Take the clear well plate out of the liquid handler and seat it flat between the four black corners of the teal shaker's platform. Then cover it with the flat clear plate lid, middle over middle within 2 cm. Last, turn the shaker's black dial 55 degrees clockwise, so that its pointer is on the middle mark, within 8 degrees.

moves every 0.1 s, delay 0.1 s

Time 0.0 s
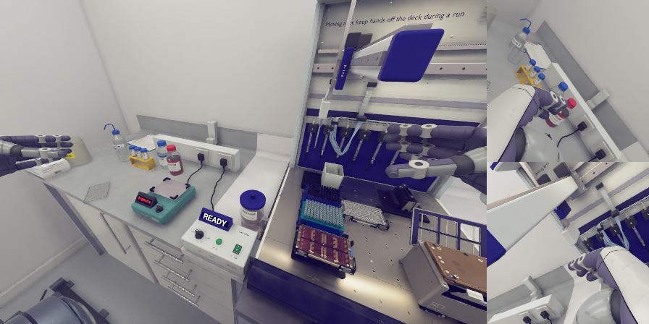C530 R560525304422523558556486582096t515488623i521606624m504606625r487607622l472604602e622592252 L400538333574524563566493425096t515512623i521394624m504394625r487393622l472396602e385607266

hold
Re508495491
Re520486477
Re528479466
Re528475462
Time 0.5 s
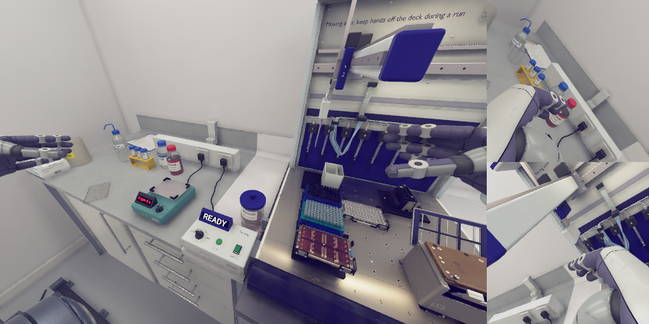C530 R560525305422523558556486582096t515488623i521606624m504606625r487607622l472604602e626590248 L400539333574524563566493425096t515512623i521394624m504394625r487393622l472396602e385607265

Re525473462
Re522471463
Re518471465
Re515470466
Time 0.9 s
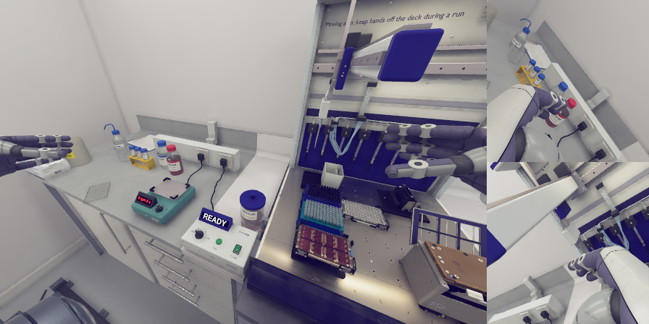C530 R560525305422523558556486582096t515488623i521606624m504606625r487607622l472604602e637576230 L400538333574524563566493425096t515512623i521394624m504394625r487393622l472396602e385607266

Re512471468
Re508473473
hold
hold
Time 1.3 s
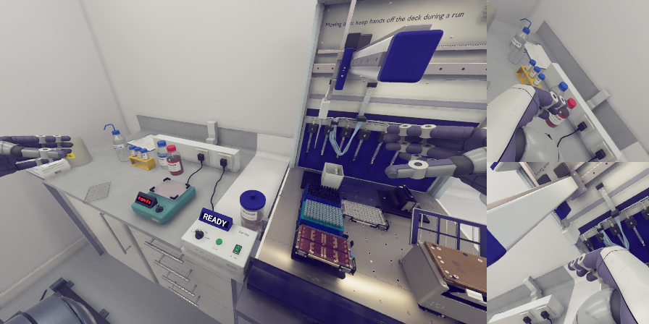C530 R560525305422523558556486582096t515488623i521606624m504606625r487607622l472604602e641567220 L400539333574524563566493425096t515512623i521394624m504394625r487393622l472396602e385607266

hold
hold
hold
Ri501500500r500489501l500498501
Ri502500500m501500500r500458494l502476507
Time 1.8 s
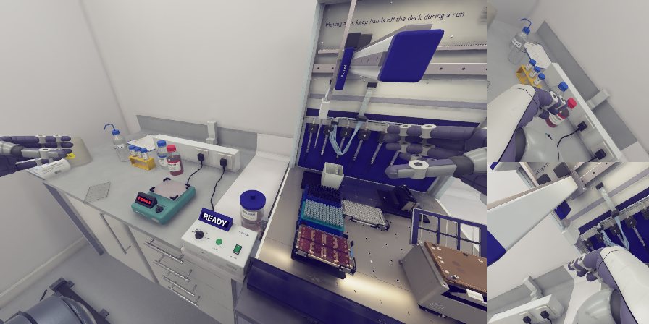C530 R560525304422523558556486582096t515488623i521606624m504606625r487607622l472604602e641567220 L400539333574524563566493425096t515512623i521394624m504394625r487393622l472396602e385607266

Rm502500500r502436467l506446496
Ri502500500m502500500r503448447l507438468
Rr502475453l504461454
Rr501496475l501488464
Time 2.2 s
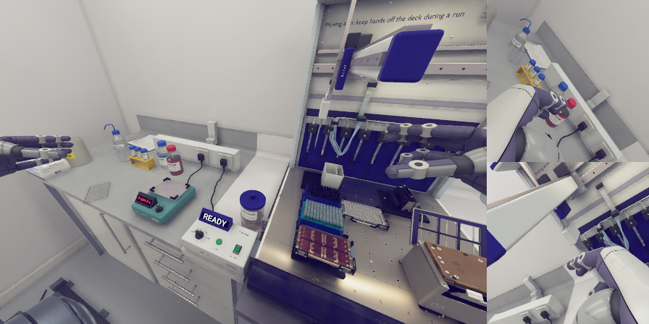C530 R560525304422523558556486582096t515488623i523605624m506606625r490540581l478542588e641567220 L400539333574524563566493425096t515512623i521394624m504394625r487393622l472396602e385607266

Rr500500493l501500483
Rt500501500i500498501m500499500r500500497l501500495
R503502502498501498500t500504501i500496501m500498500l501500496
R508506506496502495500t500513503i499492502m500494501r500500497
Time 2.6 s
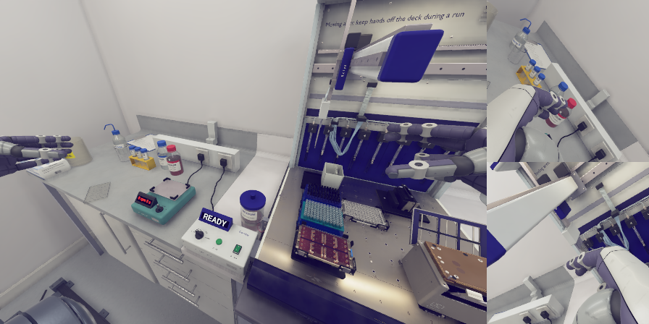C530 R560526305422523558556486582096t515488623i524605625m506606625r490540567l479539561e641567220 L400539333574524563566493425096t515512623i521394624m504394625r487393622l472396602e385607266

R515510511493503491500t500501500i500499500m500498500r500500499l500500499
R521515516490505488500t500498500
R524518519488505486500i500504499
R525520521487505485500
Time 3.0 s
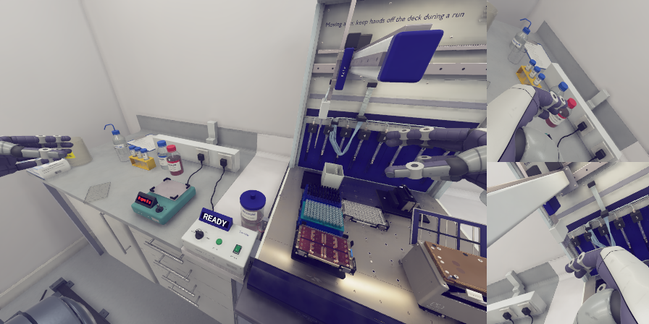C530 R567531310429539558559487580096t515492624i524602625m506603625r490540565l479539560e641564222 L400539333574524563566493425096t515512623i521394624m504394625r487393622l472396602e385607266

R526521523488505485500
R527523524488505485500
R528525525488504485500
R529527526487504484500
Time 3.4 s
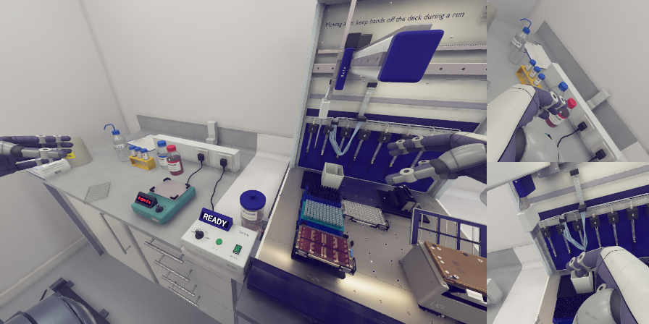C530 R578541319443562554561489578096t515490624i523603625m506603625r490540565l479539560e640562227 L400539333574524563566493425096t515512623i521394624m504394625r487393622l472396602e385607266

R529530527487503484500
R529532528487502484500
R529535529488501484500
R529538529488500485500
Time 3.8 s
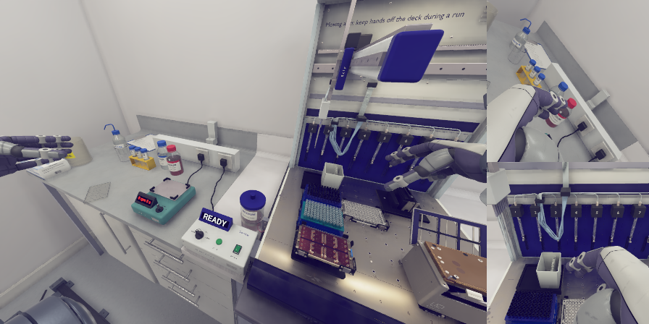C530 R591553329460582542561489579096t515490624i523603625m506603625r490540565l479539560e638561234 L400539333574524563566493425096t515512623i521394624m504394625r487393622l472396602e385607266

R528540529488499485500
R526542528488498485500
R523543527488496486500
R521546526487495486500
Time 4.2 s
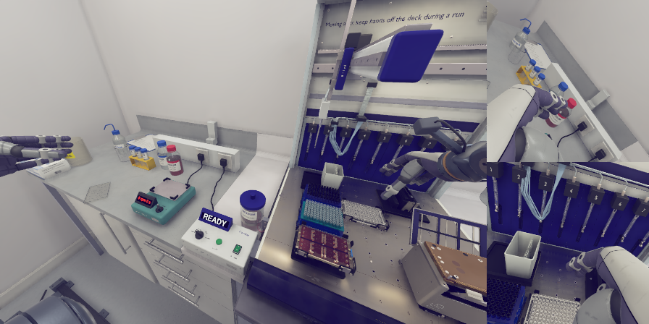C530 R602570340478594526557491582096t515490624i523603625m506603625r490540565l478539560e635563242 L400539333574524563566493425096t515512623i521394624m504394625r487393622l472396602e385607266

R517544522488493487500
R513541518488490488500
R509532512490490491500
R504522508493492494500
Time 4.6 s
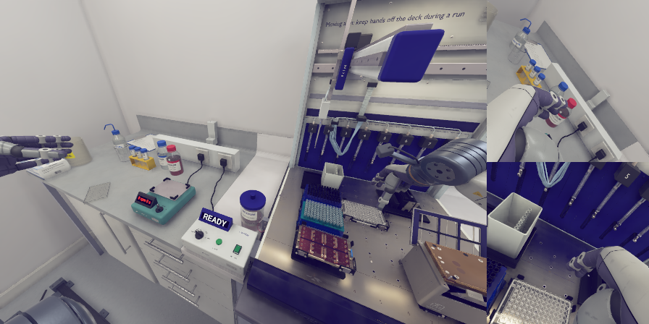C530 R609588348493599507546497589096t515490624i523603625m506603625r490540565l479539560e632565249 L400539333574524563566493425096t515512623i521394624m504394625r487393622l472396602e385607265

R501511503496496497500
hold
hold
R500502500
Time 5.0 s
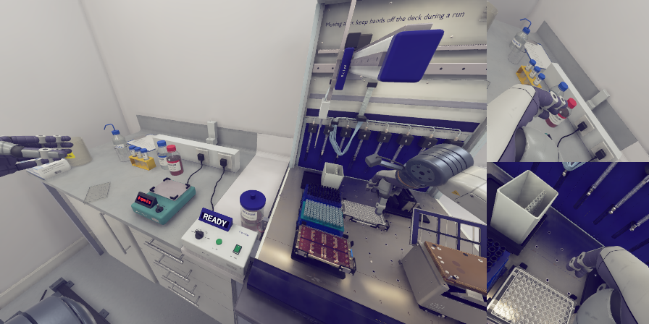C530 R610592349496600502541500591096t515490624i523603625m506603625r490540565l479539560e631565250 L400539333574524563566493425096t515512623i521394624m504394625r487393622l472396602e385607266

R499512503500499500500
R498525506
R497537507
R497541506
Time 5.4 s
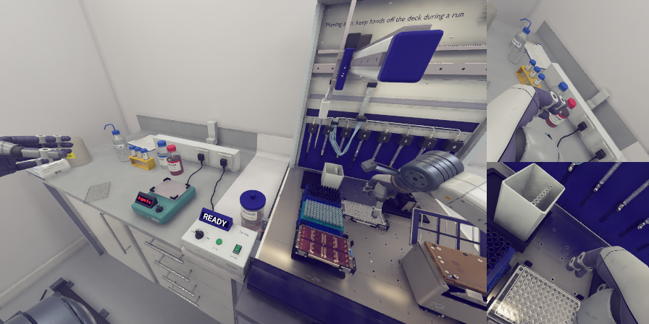C530 R609598350496600501540500592096t515490624i523603625m506603625r490540565l479539560e631567251 L400539333574524563566493425096t515512623i521394624m504394625r487393622l472396602e385607266

R498531504
R499516501
R500505500
hold
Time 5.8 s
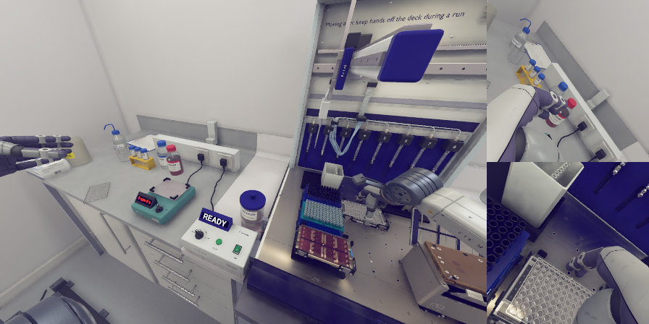C530 R609609352496600501540500592096t515490624i523603625m506603625r490540565l479539560e630573251 L400539333574524563566493425096t515512623i521394624m504394625r487393622l472396602e385607266

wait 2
Rt500507501i500494501m500495500
hold
Ri500494500m500495500
Rt500504500i500497500m500495500
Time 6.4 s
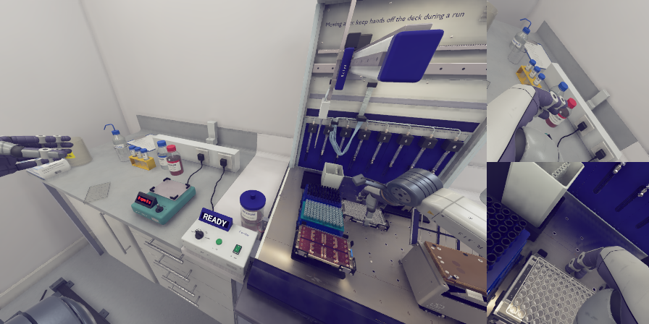C530 R609609352496600501540500592089t515495625i523598626m506600625r490540565l479539560e630573251 L400539333574524563566493425096t515512623i521394624m504394625r487393622l472396602e385607266

Rt500503500i500497500m500495500
Rt500503500i500496500m500495500
Rt500503500m500495500
Rt500499500i501500500m500495500
